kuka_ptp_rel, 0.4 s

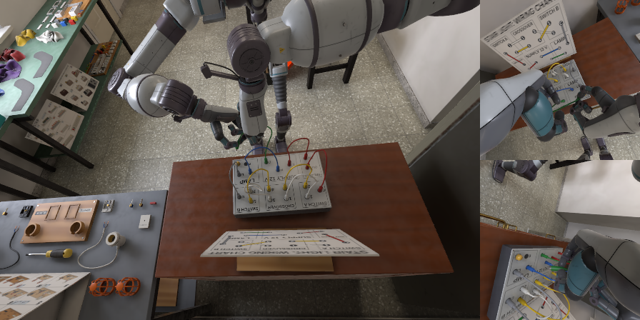R joints 64 55 -37 125 93 -63 -103, 615 -112 177, 69 41 -60, -64 73 -25, 0, tips 23 42 133, 28 66 134, 9 56 78. L joints 129 25 -96 107 96 -87 91, 600 -69 258, -49 -9 -87, -85 -15 50, 8, tips 24 -38 133, 26 -78 136, 9 -54 93. Torso joints 463. Base. Camera 1030 -27 799, -49 -12 -86, 3 99 -16

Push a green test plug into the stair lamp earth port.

R: PTP_REL {A1 -5.40, A2 -0.48, A3 2.52, A4 -3.22, A5 7.15, A6 4.92, A7 -5.47}
R: GRIP(0.1)
L: PTP_REL {A1 2.20, A2 1.76, A3 2.10, A4 -0.16, A5 2.74, A6 -2.60, A7 -1.76}
L: GRIP(7.8)
